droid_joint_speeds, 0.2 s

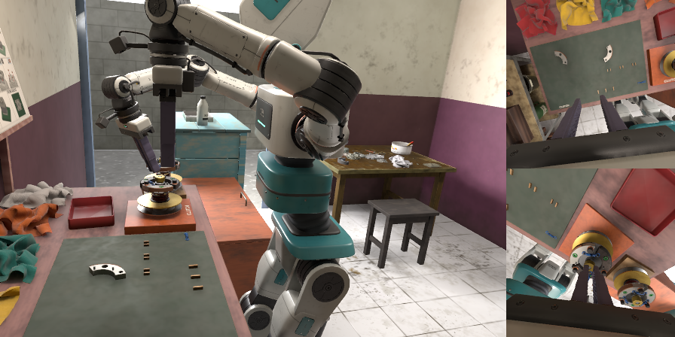R joints 113 2 -120 59 -45 100 15, 459 -62 1023, -36 -15 -92, 52 -85 -7, 10. L joints 141 61 -114 93 -65 111 -148, 406 371 1177, 0 0 -100, 0 -100 0, 44. Torso joints 372. Base. Camera 390 1071 1368, -20 -94 -29, -98 19 7

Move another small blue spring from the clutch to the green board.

[0.10, -0.17, 0.14, 0.19, 0.04, -0.22, -0.32, 1.00, 0.00, -0.01, 0.00, -0.02, 0.01, 0.01, -0.01, 0.65, -0.007, 0.000, 0.000, 0.00]
